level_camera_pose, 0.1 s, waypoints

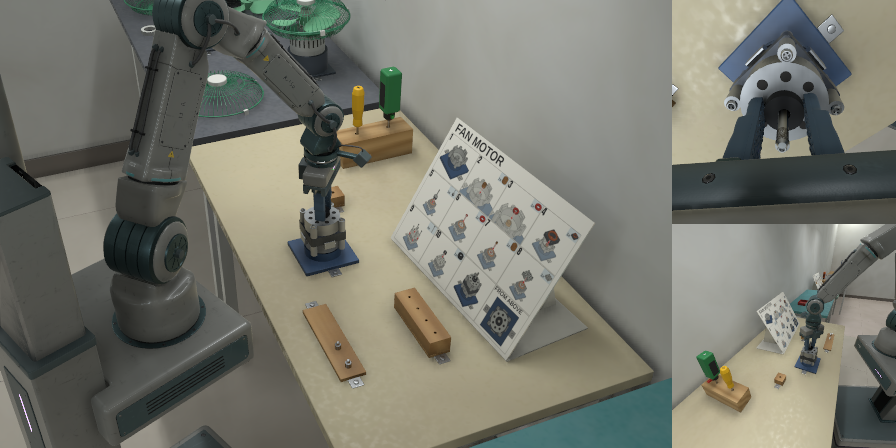R -36 995 1414, 0 100 1, -27 1 -96, 31. Base. Camera 1112, -1 59 81, 100 1 0
R491749604500600501473501404031 B500500500

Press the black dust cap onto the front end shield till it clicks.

R491748604500600501472501404021
